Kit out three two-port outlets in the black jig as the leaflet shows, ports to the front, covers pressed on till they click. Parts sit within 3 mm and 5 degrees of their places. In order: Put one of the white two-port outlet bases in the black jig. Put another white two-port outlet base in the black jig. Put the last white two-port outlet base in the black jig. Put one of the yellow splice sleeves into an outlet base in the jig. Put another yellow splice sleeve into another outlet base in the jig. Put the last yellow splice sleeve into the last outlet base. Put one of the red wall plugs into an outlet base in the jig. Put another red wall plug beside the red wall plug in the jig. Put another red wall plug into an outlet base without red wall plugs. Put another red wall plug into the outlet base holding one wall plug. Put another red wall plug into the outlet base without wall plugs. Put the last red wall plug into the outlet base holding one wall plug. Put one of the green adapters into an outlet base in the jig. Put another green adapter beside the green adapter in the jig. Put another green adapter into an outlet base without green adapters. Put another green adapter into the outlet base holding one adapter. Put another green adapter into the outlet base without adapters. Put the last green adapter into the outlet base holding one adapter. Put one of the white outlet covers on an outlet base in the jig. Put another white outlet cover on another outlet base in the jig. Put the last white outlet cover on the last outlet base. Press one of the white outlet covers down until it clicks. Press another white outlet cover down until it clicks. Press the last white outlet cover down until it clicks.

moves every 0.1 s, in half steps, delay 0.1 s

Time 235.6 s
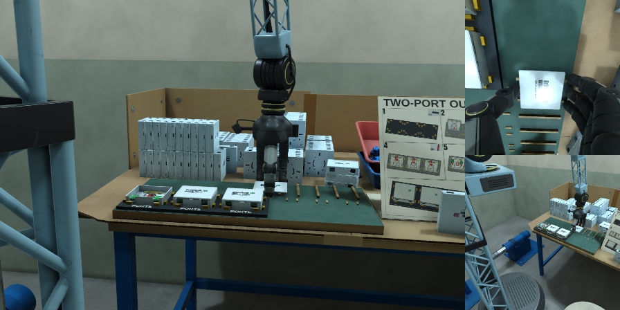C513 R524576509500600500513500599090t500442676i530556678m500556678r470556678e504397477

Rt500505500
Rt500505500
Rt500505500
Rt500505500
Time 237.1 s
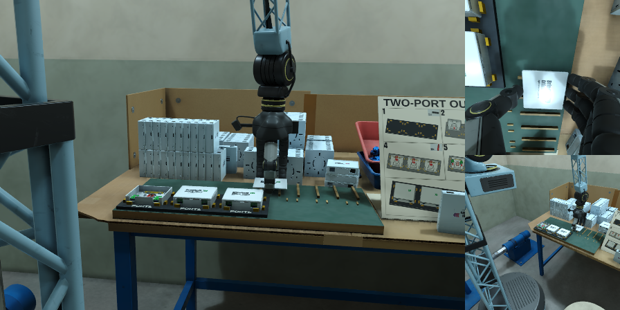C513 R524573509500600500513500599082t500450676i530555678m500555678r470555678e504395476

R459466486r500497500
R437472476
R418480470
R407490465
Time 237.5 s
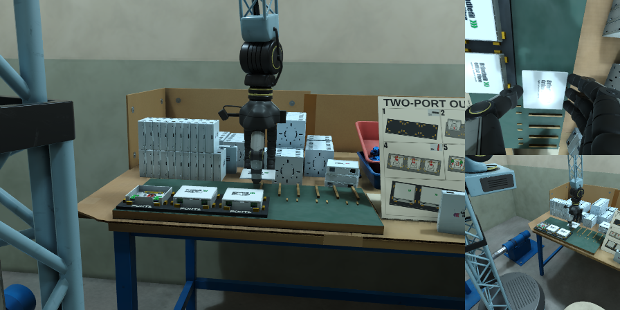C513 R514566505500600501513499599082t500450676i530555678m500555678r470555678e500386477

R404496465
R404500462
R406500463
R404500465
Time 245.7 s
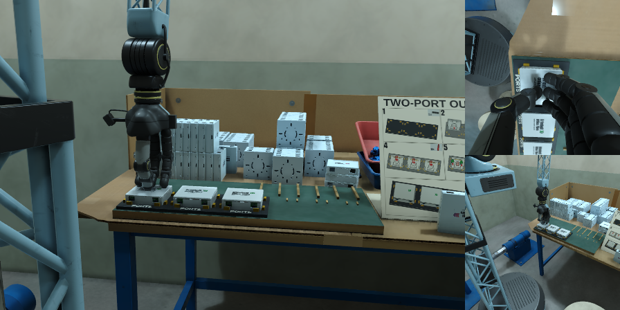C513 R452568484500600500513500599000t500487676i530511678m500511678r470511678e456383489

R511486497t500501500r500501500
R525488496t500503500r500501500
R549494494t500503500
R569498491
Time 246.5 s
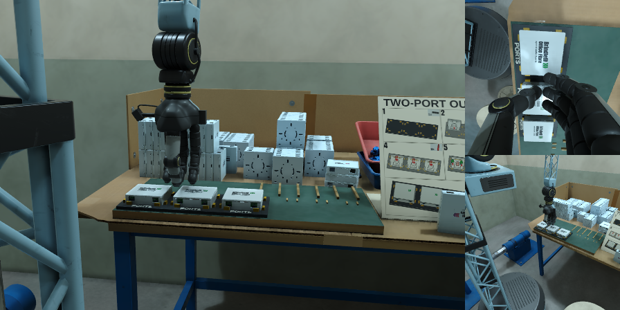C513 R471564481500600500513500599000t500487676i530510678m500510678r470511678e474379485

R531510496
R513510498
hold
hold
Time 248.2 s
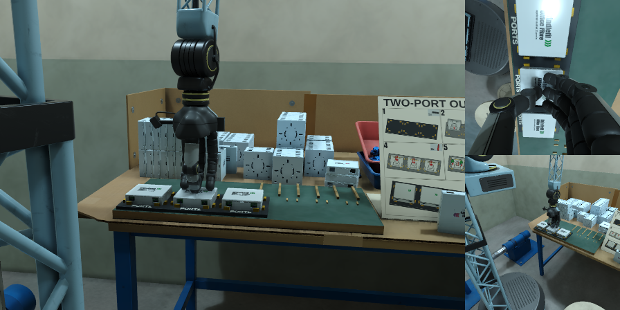C513 R479568480500600500513500599000t500488675i530510678m500511678r470511678e481383484

R500528503
R500520503
R500508503t500496500i500499500m500498500r500499500
R500496503t500495499i500499499m500497499r500499499
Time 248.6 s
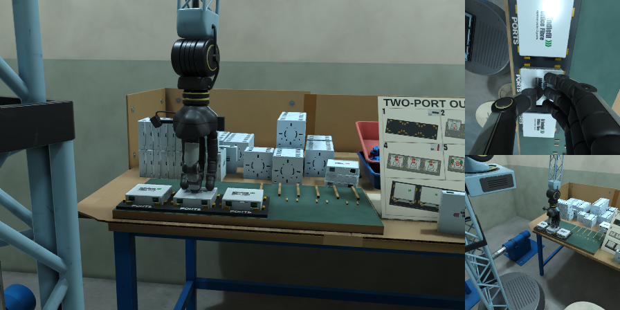C513 R479568479500600499513501599000t500489676i530511679m500512679r470511679e481383484

R500490503t500494498m500498499r500500499
R503486500t500497499m500500499
R511488497t500501500m500501500
R525490496
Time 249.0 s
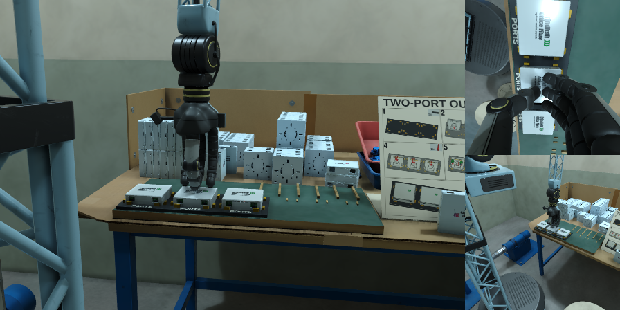C513 R479566480500600500513500599002t500484675i530510678m500510678r470510678e482381483

R549494494
R569496491t500502500
R585500489
R587502489
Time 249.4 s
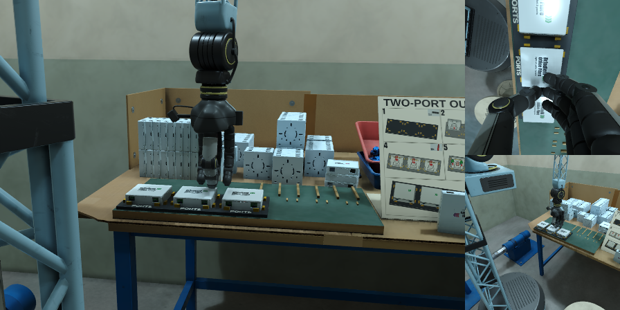C513 R491564478500600500513500599000t500487675i530510678m500510678r470510678e490379480

R575504491
R554506493
R528508496
R513510498
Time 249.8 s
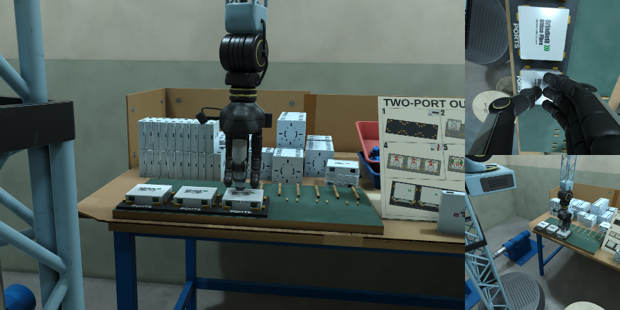C513 R505565476500600500513500599000t500487675i530510678m500510678r470510678e503380473

hold
hold
hold
hold
R500506500
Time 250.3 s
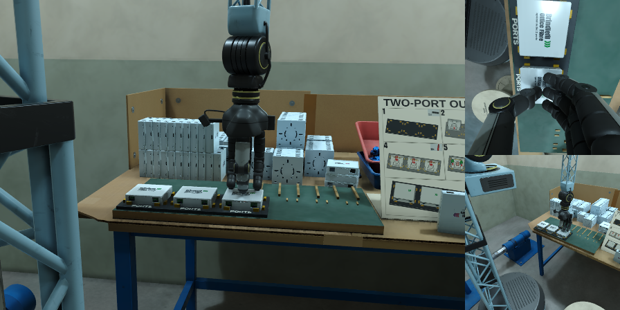C513 R506566476500600500513500599000t500487675i530510678m500510678r470510678e504381473

R500512500
R500516500
R500516500
R500522503t500499501
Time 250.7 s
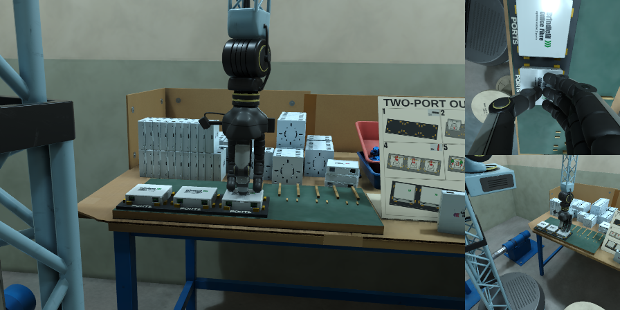C513 R506568476500600500513500599000t500488675i530510678m500510678r470510678e504383473

R500528503t500499503r500500501
R501532501i500501501m500501501
R500534500t500498504i500502502m500501502r500501502
R500536503t500497504i500501501r500501502
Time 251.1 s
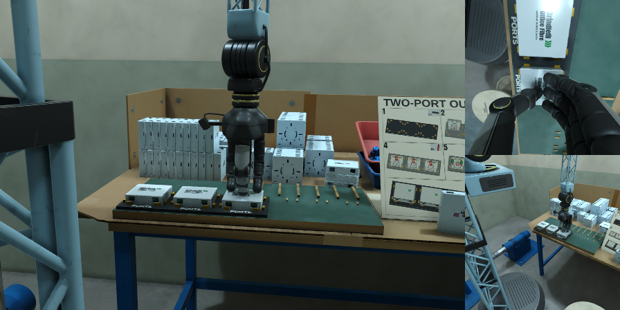C513 R506568476500600499513501599000t500488675i530510678m500511678r470511678e504383474

R500536503t500496505i500502501m500501502
R500528503
R500520503t500497500i500500499m500500499r500500499
R500508503t500496498i500499499m500500498r500500498
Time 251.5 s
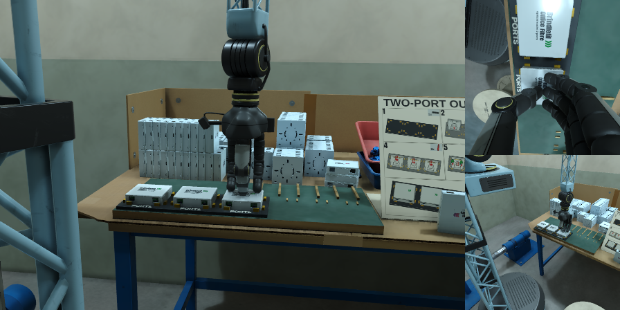C513 R506568476500600499513501599000t500489677i530511679m500511679r470511679e503383474

R500496503t500494497
R500488500t500495497
R501484499t500499500m500500501r500500501
R501490499t500502501
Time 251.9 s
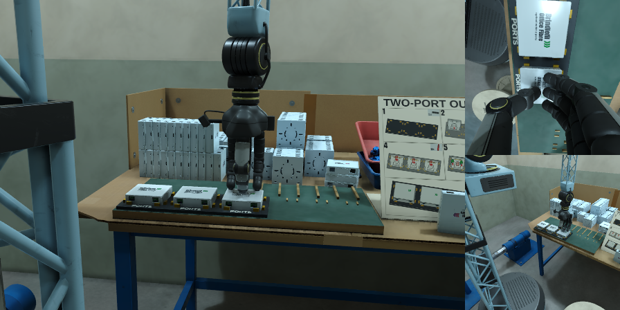C513 R506566476500600500513500599003t500484674i530510678m500510677r470510677e504382473

Rt500503502
hold
hold
R500496500t500498500i500503500m500503500r500503500
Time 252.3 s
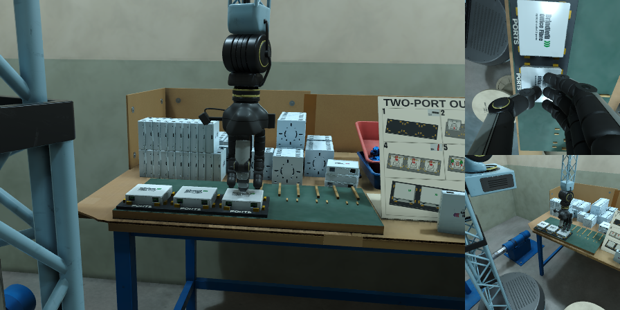C513 R506565476500600500513500599001t500487676i530510678m500511678r470510678e504380473

R500490500t500494500i500507500m500506500r500507500
R500482500t500491500i500510500m500510500r500510500
R499474499t500489500i500511500m500511500r500511500
R499468499t500488500i500512500m500512500r500512500
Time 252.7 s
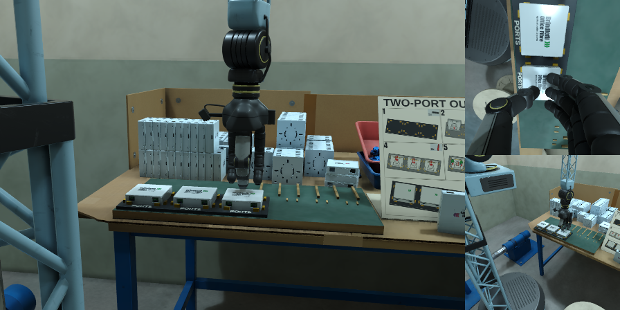C513 R506563476500600500513500599013t500481676i530517678m500517678r470517678e504378472

R500464497t500487500i500512500m500512500r500512500
R500464492t500487500i500512500m500512500r500512500
R500464489t500487500i500512500m500512500r500512500
R497464486t500487500i500512500m500512500r500512500
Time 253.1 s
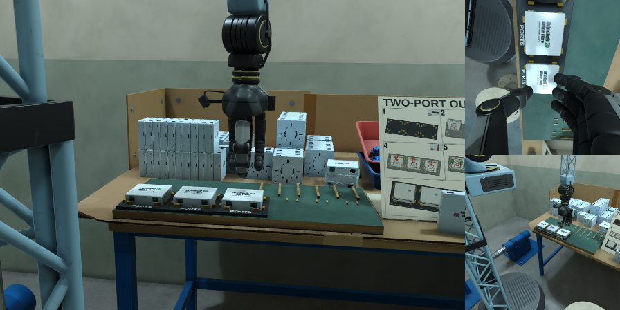C513 R506555475500600500513500599041t500467676i530531678m500531678r470531678e503371470

R498464487t500487500i500512500m500512500r500512500
R498464484t500487500i500512500m500512500r500512500
R498464484t500487500i500512500m500512500r500512500
R498464484t500487500i500512500m500512500r500512500
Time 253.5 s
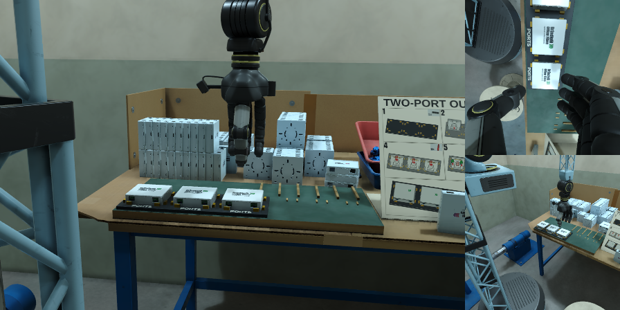C513 R505547472500600500513500599069t500453676i530545678m500545678r470545678e502363467

R498464484t500488500i500512500m500512500r500512500
R498464484t500489500i500510500m500510500r500510500
R500466486t500493500
R500468486
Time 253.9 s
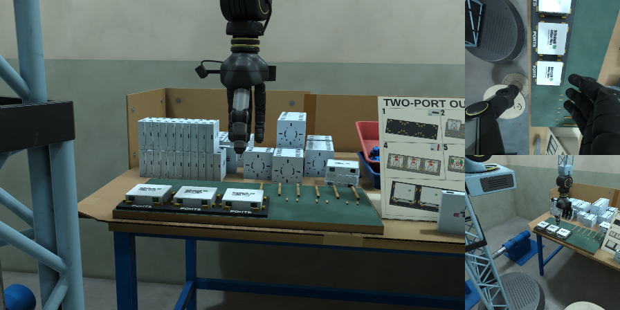C513 R505539469500600500514500599095t500440676i530558678m500558678r470558678e501355463

R500470489
R498478493
R498488496
R499494499
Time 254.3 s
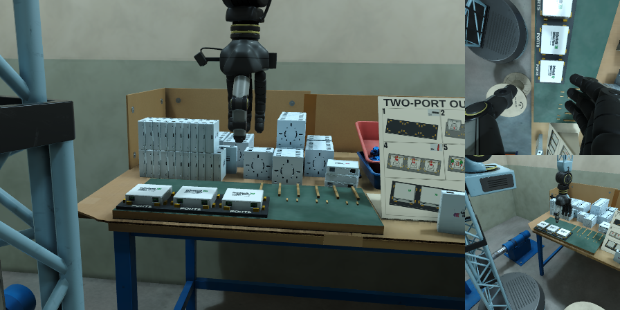C513 R505533466500600500514500599099t500438676i530560678m500560678r470560678e500349459

R500498500
hold
hold
hold
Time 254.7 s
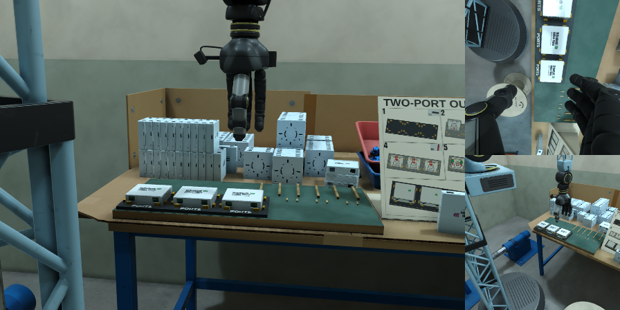C513 R505533466500600500514500599099t500438676i530560678m500560678r470560678e500348459

hold
hold
hold
hold
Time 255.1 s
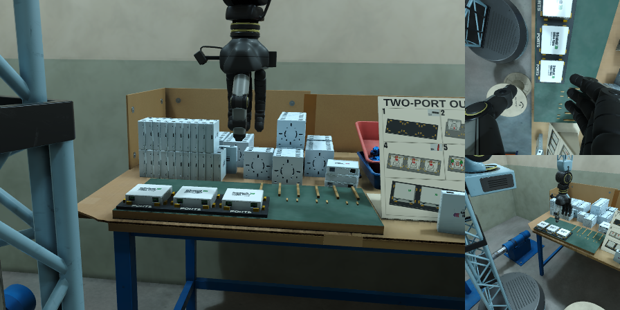C513 R505533466500600500514500599099t500438676i530560678m500560678r470560678e500348459

done
